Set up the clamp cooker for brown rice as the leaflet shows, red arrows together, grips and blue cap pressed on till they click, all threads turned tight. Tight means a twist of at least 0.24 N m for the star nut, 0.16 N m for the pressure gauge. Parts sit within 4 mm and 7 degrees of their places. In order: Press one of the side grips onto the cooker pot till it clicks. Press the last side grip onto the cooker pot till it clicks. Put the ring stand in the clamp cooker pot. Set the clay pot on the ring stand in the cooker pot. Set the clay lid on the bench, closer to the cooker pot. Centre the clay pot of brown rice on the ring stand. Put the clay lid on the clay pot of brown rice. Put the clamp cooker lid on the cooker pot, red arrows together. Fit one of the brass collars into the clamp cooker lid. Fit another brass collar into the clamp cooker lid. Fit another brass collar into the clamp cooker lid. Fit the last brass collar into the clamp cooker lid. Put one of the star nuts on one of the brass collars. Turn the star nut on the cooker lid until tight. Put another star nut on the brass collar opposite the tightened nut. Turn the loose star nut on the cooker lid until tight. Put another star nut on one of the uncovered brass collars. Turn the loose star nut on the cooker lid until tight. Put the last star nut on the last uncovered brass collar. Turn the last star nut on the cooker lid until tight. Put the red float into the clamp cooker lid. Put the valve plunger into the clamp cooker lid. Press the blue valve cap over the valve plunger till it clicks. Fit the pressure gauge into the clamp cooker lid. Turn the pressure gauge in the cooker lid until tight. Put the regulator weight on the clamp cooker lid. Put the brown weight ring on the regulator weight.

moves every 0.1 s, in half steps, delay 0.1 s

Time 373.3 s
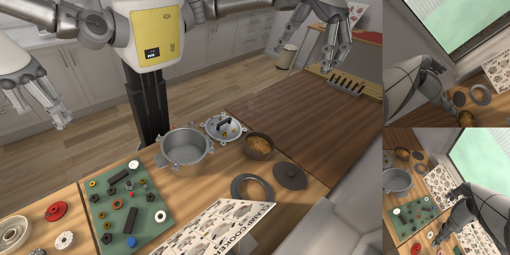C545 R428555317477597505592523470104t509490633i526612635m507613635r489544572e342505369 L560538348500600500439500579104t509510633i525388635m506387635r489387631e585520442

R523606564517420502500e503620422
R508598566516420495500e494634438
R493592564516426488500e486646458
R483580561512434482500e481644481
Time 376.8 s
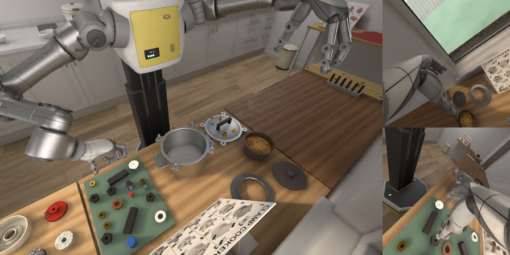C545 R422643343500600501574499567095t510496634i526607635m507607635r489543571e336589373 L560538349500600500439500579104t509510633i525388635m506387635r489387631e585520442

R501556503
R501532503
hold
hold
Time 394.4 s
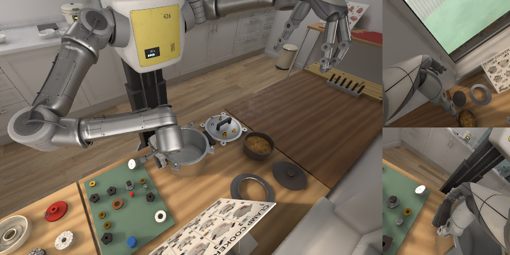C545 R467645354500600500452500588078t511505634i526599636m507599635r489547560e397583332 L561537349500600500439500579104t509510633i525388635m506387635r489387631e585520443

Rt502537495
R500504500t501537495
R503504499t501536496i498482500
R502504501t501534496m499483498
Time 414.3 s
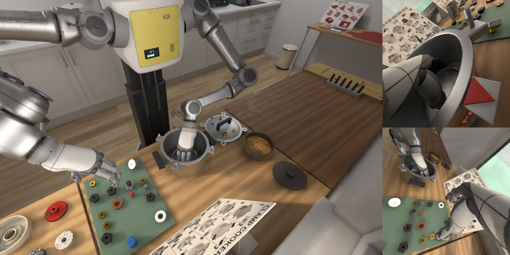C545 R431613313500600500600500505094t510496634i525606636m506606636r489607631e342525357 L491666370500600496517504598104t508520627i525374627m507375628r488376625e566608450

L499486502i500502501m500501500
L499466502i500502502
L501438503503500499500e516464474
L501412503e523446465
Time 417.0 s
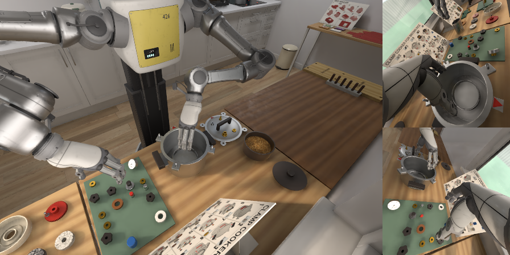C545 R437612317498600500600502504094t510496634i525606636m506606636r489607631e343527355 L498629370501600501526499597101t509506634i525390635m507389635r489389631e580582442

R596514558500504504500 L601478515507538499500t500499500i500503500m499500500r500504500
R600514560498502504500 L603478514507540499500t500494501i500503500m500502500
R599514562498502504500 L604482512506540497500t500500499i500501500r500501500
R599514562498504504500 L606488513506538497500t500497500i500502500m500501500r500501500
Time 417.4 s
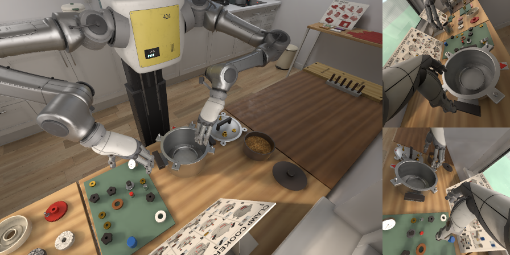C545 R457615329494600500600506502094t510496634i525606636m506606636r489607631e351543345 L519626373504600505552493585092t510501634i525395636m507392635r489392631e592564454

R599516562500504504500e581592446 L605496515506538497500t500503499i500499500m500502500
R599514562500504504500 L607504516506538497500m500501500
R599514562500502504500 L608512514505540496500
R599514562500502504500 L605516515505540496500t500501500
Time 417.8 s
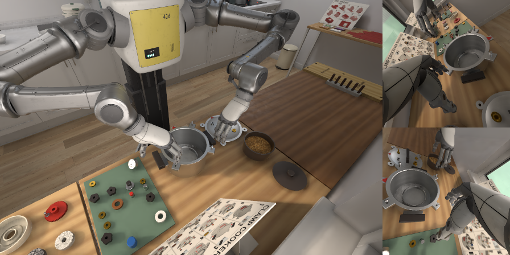C545 R478619341490599501599510499094t510496634i525606636m506606636r489607631e369562334 L541626375508599507573489567094t510504633i525394636m507393635r489393631e597549462

R599514562498502504500 L603518514506538494500
R597514561497504505500 L603518514506538494500
R597516561499504506500 L604518517506540494500
R597516561500502504500 L604518517504540493500
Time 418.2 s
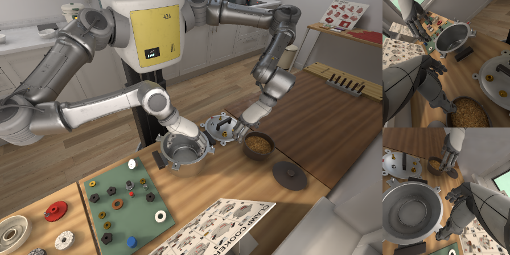C545 R498622353485599500599515496094t510496634i525606636m506606636r489607631e395576329 L563630378514599506588485544095t510504633i525394636m507393635r489393631e598549464

R597518561500502504500 L604520517505540491500e495512484
R595520560500502504500 L602520518505540491500
R595524560500504504500 L602518516503540490500
R595526560 L602520516503540490500
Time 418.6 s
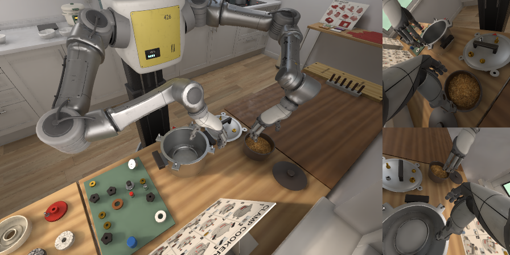C545 R518627365481598501598519495094t510496634i525606636m506606636r489607631e422584331 L585634381520598503596480517094t510504633i525394636m507393635r489393631e597552462

R594526557499502502500 L598520516503538490500
R593528556500504504500e611514539 L591518517502534492500e487516466
R594528557500504504500 L566522512502526492500
R592528558501502503500 L539524507501516494500
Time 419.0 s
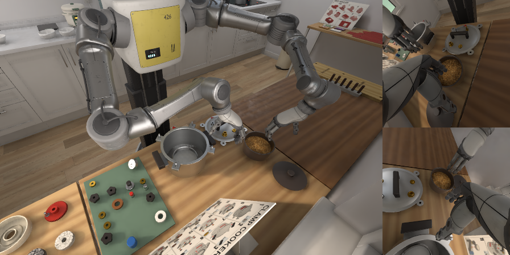C545 R539633376477597502597523492094t510496634i525606636m506606636r489607631e446587339 L604639383524597497597476494094t510504633i525394636m507393635r489393631e595555458

R588528556501502503500 L513518505
R582526550499504502500
R560528536
R534526521500502500500 L497496501501500498500
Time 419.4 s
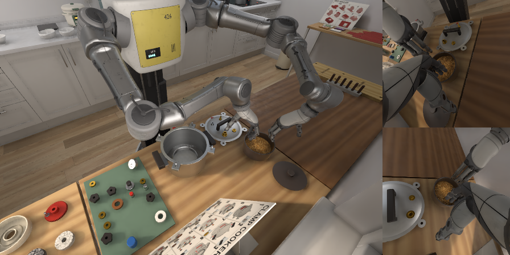C545 R556639387474596502596526490094t510496634i525606636m506606636r489607631e464589350 L606641383525597497596475491094t510504633i525394636m507393635r489393631e595556457

R511516506501500498500
hold
hold
hold
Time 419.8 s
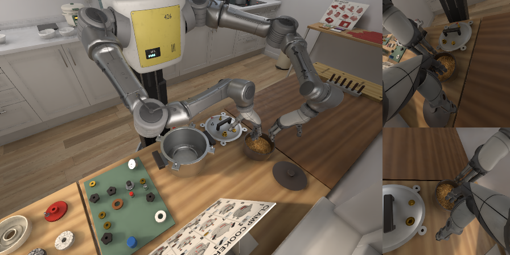C545 R558641388474597502596526490094t510496634i525606636m506606636r489607631e465590352 L606641383526597497596474490094t510504633i525394636m507393635r489393631e595556457

hold
hold
L496498500
R496498498 L494496499
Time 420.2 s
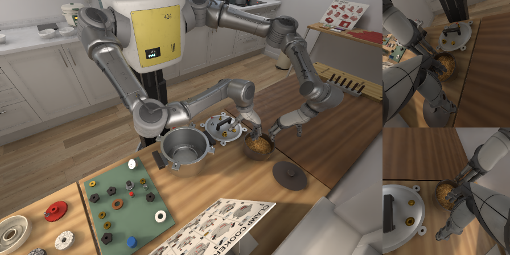C545 R558641388474597502596526490094t510496634i525606636m506606636r489607631e465590352 L606641383526597497596474491094t510504633i525394636m507393635r489393631e595556457

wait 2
L497498501
hold
R495508502 L496508500
R491524500 L494524499
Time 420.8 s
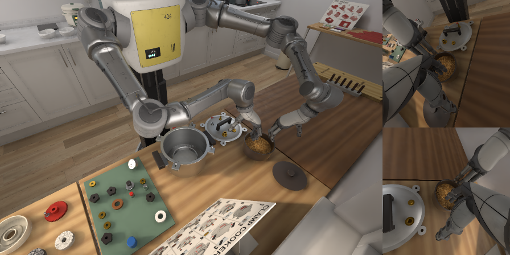C545 R558641387474597502596526490094t510496634i525606636m506606636r489607631e465590352 L606641383526597497596474491094t510504633i525394636m507393635r489393631e595556457

R491538500 L494538499
R494546499 L494544499
R491542500 L500540500
R486528501 L507528499
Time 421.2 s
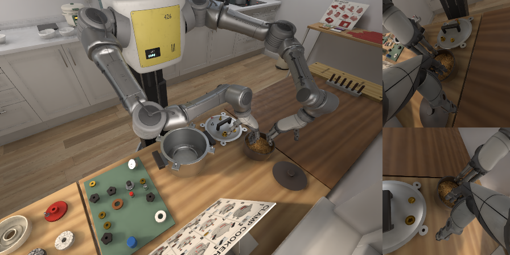C545 R557650387474597502596526490094t510496634i525606636m506606636r489607631e463595354 L605650383526597498596474491094t510504633i525394636m507393635r489393631e593562454

R478514502 L516512500
R473502504e485502490 L520502501
R471498503 L521498500
R471498503i500498500 L523498499i500503500
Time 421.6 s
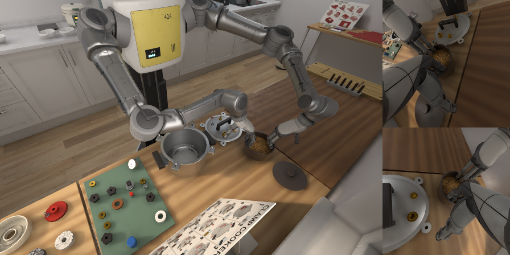C545 R553653388475597502596525490097t510496634i525610635m506608635r489610631e459596352 L609653382525597498596475490097t510504633i525390635m507392635r489392631e591565452

R476500503i500494501m500496500r500495501 L522498501i500506501m500503500
R480500503i500490503m500492501r500491502 Li500510502m499506501r500507501
Ri500486503m500489501r500487503 Li500514503m499510501r500510502
Ri500483504m500486501r500485503 Li500516504m499512502r500513502
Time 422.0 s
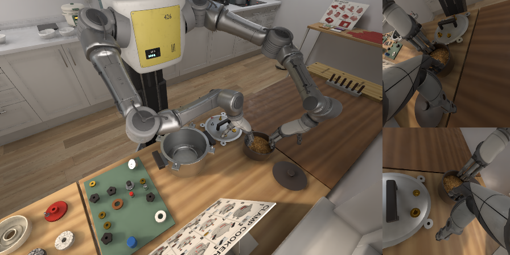C545 R551653388475597502596525491104t510496634i525617632m507615634r489617629e457597351 L611653382524597497597476490103t510504634i525384632m507386634r489385629e590565450

Ri500481504m500484501r499483503 Li500518504m500513502r500514503
R487496502i500480504m500483501r499481503 L511492501i500520505m500515502r500515503
R486488501i500478504m499482501r499480503 L512484502i500521505m500515502r500516503
R486482501i500477504m499482501r499479503 L514478503i500522504m499516501r499517503
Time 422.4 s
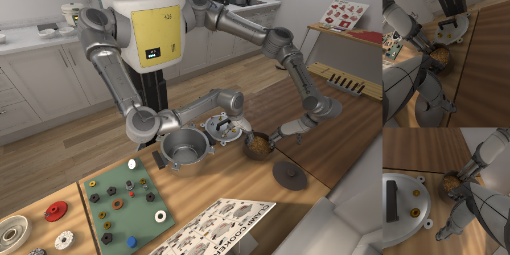C545 R551652388475597502596525491102t510496634i525614633m507613634r489614630e458597351 L610653382523597498597476489101t510504634i525385633m507387635r489387630e590565450

R485480503i499476504m499481501r499479503 L516472504i500524504m499517501r499518503e499484493
R483486502i499475504m500481501r499478502 L516476504i500526504m499519501r499519503
R483492502i500475504m500481501r500478502 Li500526504m500519501r500520502
Ri500474504m500481501r500477502 L519490503i500527504m500520501r500521502
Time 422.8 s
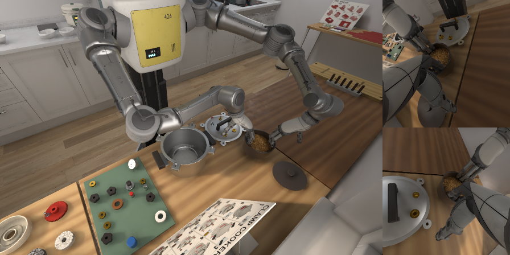C545 R551648388476597502597524491098t510496634i524611634m506609635r489611630e458595350 L609649382523597498597477489100t510504634i524387634m506389635r488388630e591562451

Ri500474503m500481500 Li500529503m500520500r500522502
Ri500473503m500481500r499477502 Li500529503m500521500r500522502
R480502503m500481500 Li500530503r500522502
Ri500472503m499480500r499477501 Li500530503m500520500r500522502
R478494502r499476501 L525482504i500531503m499520500
R478480502i499471503m499480499 L525468504m499521499r499522501
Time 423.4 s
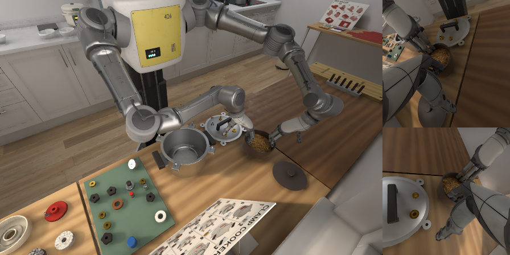C545 R552648388476597502597524491097t510496634i525610635m507608635r489609631e458595350 L609649382523597498597477489097t510504633i525390634m507392635r489391631e591562451

R470460497500500504500i499470502r499476501 L515448506499494493500i500532502r499523501
R455446492500494504500m500479499r499475501 L502436510499490493500i500533502
R432440480499488506500i500469502 L480430512499482493500m500521499
R410444468499480506500r500475501 L460434515499474493500i500533502r500522501e519450544
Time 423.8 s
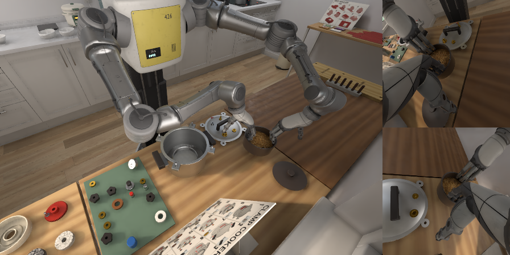C545 R550641387477597502597523494096t510496634i524609635m506607635r489609631e457591347 L607642382523597498597477491096t510504633i525391635m506393635r489392631e594558455

R397448459499476506500i500469502 L446438517499470493500i500533502
R396450456501476507500r499475501 L442442519499470493500i500534501r499522501
R396450456501476507500i499468502 L442442519499470493500
R401450456499476506500r499474501 L441444521500470496500r499522501
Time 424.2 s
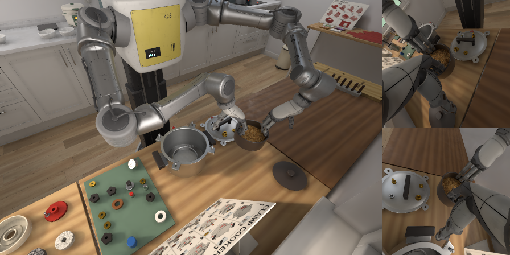C545 R533628379477597497597523512096t510496634i525608635m507607635r489608631e440582335 L589628385524597502597476510096t510504633i525391635m507393635r489393631e598546466

R402450455498476508500m499480499 L439444522500470496500
R401452452498476508500i500467501 L437446521500470496500r499522501e504458527
R400454449498476508500 L432450521501470494500
R398460448498478508500 L428454521503470495500i500534502m499520500
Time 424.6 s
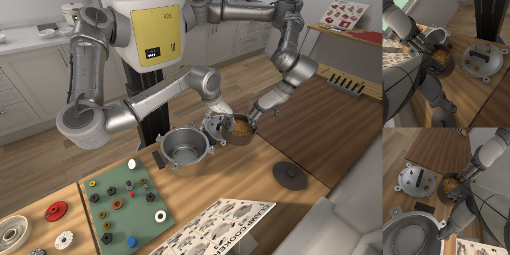C545 R519618372478597493593523529095t510496634i525608635m506606635r489607631e428575329 L574619387523597506594476526095t510504633i525392635m507394635r489393631e599540471

R397468447498478508500i499466501r499474501 L423464520503468495500r499522502
R397478447498476508500 L419476520502468496500
R395490446498476508500 L415488523502470496500
R396496445496476507500e402454500 L412496521503470495500r499523501
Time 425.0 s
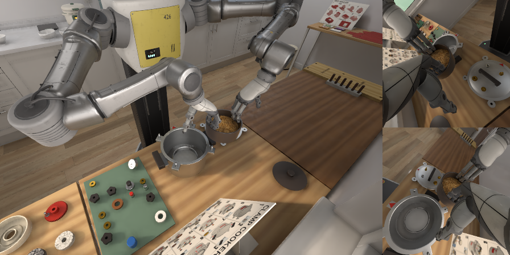C545 R501611362481597488584523549095t510496634i524608635m506606635r489607631e406565325 L550611389521597511586477546096t510504633i525391635m506393636r489392631e599534470

R398502446496478507500i500466501 L407502521505470496500i500535501r499524501
R399504444496478507500 L407506521505470496500m499521499
R401512443496476507500 L405514522504470497500i500536501
R407520444494476508500m500481499 L406524523504470497500e483534443
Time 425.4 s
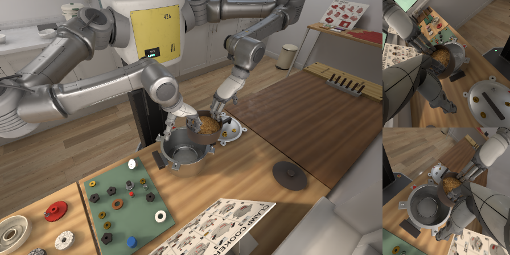C545 R486611355483597485575522562095t510496634i524608635m506606635r488607631e392559326 L530610390519597514577476560096t510504633i525391635m506393636r489392631e597536462

R422542452494482508500 L423548525505474496500
R438566458494486506500 L447570524505478496500r500525501
R459584467 L474588523
R474590473 L499596522504492497500m500521498
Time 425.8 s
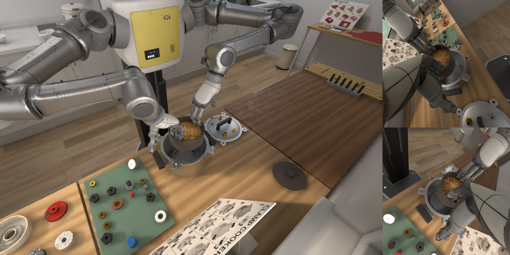C545 R472621349486598483563522575095t510495634i525608635m506606635r489607631e379561330 L510620391516597518565476572096t510504633i525391635m506393636r489392631e591552448

R482580479 L515588524r499525500
R484564480493502505500 L518570526
R484538480 L516544525505498496500i500535501
hold
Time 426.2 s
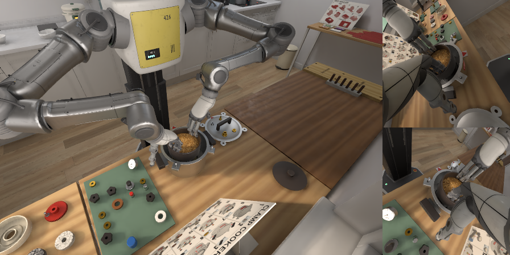C545 R472635348486597483562522575095t510495634i525608635m506606635r489607631e380568331 L509634391515597517564477573095t510504633i525392635m507394635r489393631e590562448

hold
R483500477
hold
R485510476m500482499 L520516522
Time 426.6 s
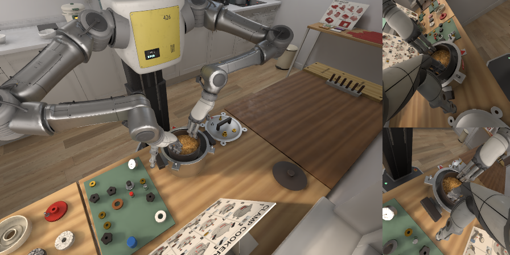C545 R472637348486597483562522575095t510496634i525608635m506606635r489607631e380569331 L509636391515597517565477573095t510504633i525392635m507394635r489393631e590564448

R487524477 L523530521
R490536476i500465501 L523540521
R490538476 L523542521m499519499
R487534477 L523540521
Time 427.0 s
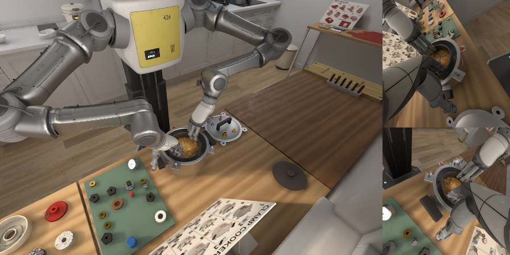C545 R473643348486597483562522575095t510496634i525608635m507606635r489607631e381573332 L510642391515597517565477573095t510504633i525392635m507395635r489394631e589568449

R484528478493504505500 L520534522
R483524477 L517530523
R483522477 L517528523
R483516477 L517522523
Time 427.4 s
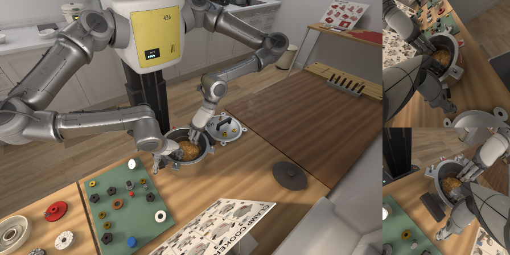C545 R473648348486597483562523575095t510496634i525608635m507606635r489607631e382576333 L510648391515597517565477573095t510504633i525392635m507395635r489394631e589572450

Lm499518499
Ri500466501m500483499
R481506476 Lr499523501
hold
R488506484 L510508515
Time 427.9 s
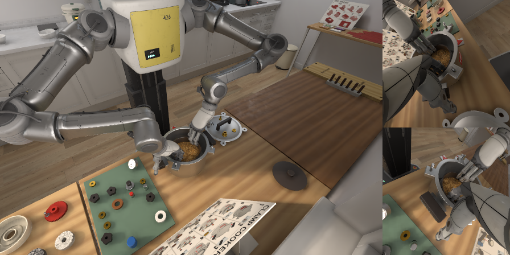C545 R474649348486598483562522575095t510495634i525607635m507605635r489607631e382577333 L510648391515597517565477573094t510504633i525393635m506395635r489394631e589573451

R498506495 L503508504m499517500e492494485
R504502505m499485499 L496504495r499521500e488492476
R507498508m499490499r499481500 L491500491i500529500m500511499r499517500e490494476
R504474505499502502500i500477500m499495500r499486500 L494476494500498500500i500523499m500506499r499512500e499484488
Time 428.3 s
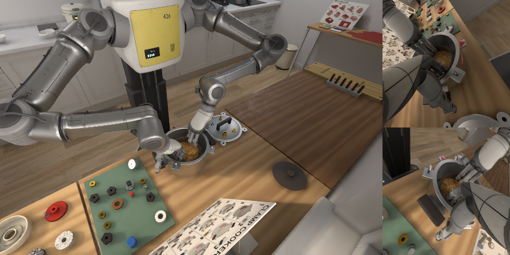C545 R476649351485597482563524574082t510496634i525594637m506593635r489594633e385578333 L508649388516597518564476573081t510504633i525406637m506407635r488407632e586572446

R501442498505502496500i500483499m500501500r499489500 L501444503494498503500i500517499m500499500
R496412495509502491500i499488499m500511501 L504412509489500508500i499512500m500492501r499505500
R495396497510502490500i499493500m501513501r500496499 L502398513487500511500i499508500m501487500r500496500
R497408501510500490500i499510500m500511500r501514500 L502410510488500510500i500488500m501488500r501483499
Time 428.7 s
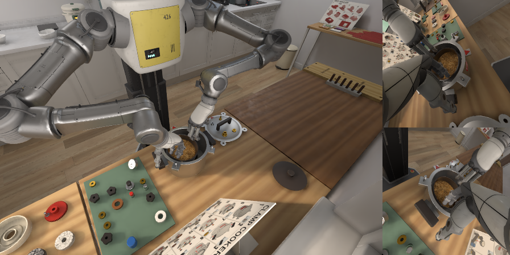C545 R476634350490599487564516575079t510496634i525581637m506601636r488584633e380569331 L508634388511599512564484575077t510504634i525419637m506402636r487412633e590565450

R499432502510500494500i500522499r501518500 L502432505492500507500i500478499
R501460498506500497500i500521498r501517499 L502462501495500504500i500479498r501487499
Rm500501500r500511498 L500484500
Ri500506499r500506499 Li500495499
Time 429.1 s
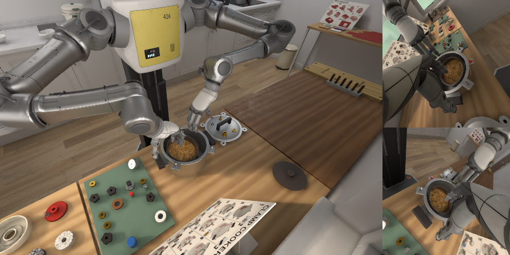C545 R476625350494599491565511575093t510496634i525604636m506606635r489604632e378564331 L508625388507599508565489575093t510504633i525396636m507394635r489394632e593560453

hold
hold
hold
R500498504
R502498505 L503500504
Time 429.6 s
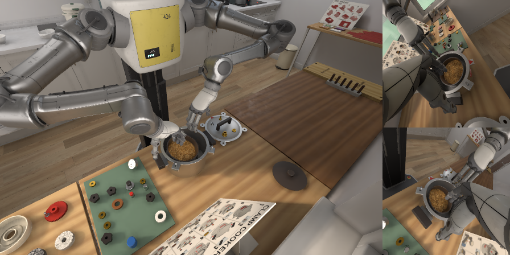C545 R476625350493599492565511575094t510495634i525606635m506606635r489607631e378564331 L508625388507599508565489575094t510504633i525394635m507394635r489393632e593560453

hold
hold
hold
R501498503
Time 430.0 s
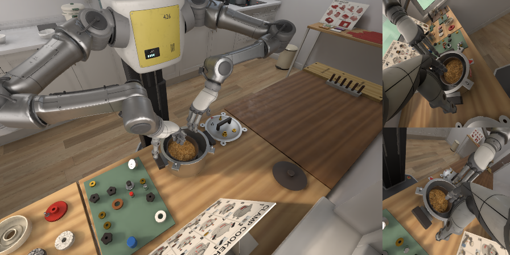C545 R476625351493599492565511575094t510495634i525606635m506606635r489607631e379564331 L508625388507599508565489575094t510504633i525394635m507394635r489393632e593560453

Ri498501500m500490499r500496500
Rt499497500i495503500m499469490r499477496
Rt499495499i493505499m499448468r499449478
Rt499495499i493504499m501454452r500445453
Rr501463450
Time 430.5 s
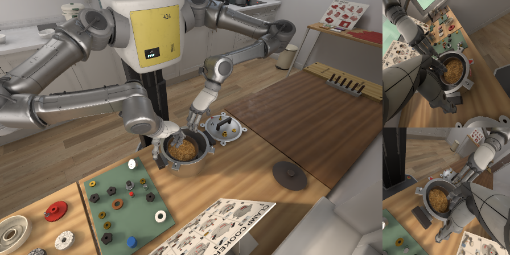C545 R476625351493599492565511575075t509491633i519611635m505555605r488556609e379565331 L508625388507599508565489575094t510504633i525394635m507394635r489393632e593560453

Rm500492477
Rm500499491
Rm500499495r501499493
Rm501500498r500500495
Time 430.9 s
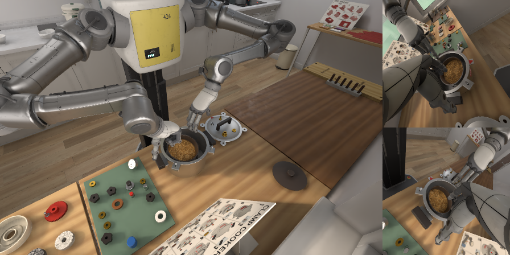C545 R476625351493599492565511575074t509489633i516612634m506547581r489543575e379565331 L508625388507599508565489575094t510504633i525394635m507394635r489393632e593560453

hold
Li500499500m500499500r500501500
Lt500502500i500497500m500498500r499518499
Lt499504500i500498501m500495500r499548484
Lt499505500i500496500m500494500r500559457
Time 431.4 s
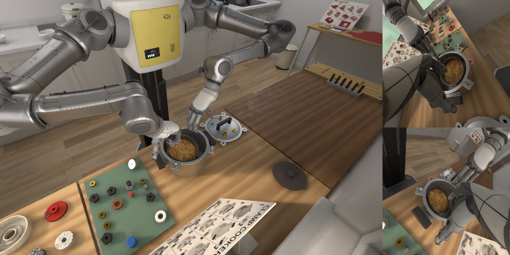C545 R476625351493599492565511575074t509489633i516612634m507547580r489543572e379565331 L508625388507599508565489575097t509505633i525392635m507393635r488405631e593560453

Lt499504500i500497500r501542443
Li500497499
hold
Lr501499495
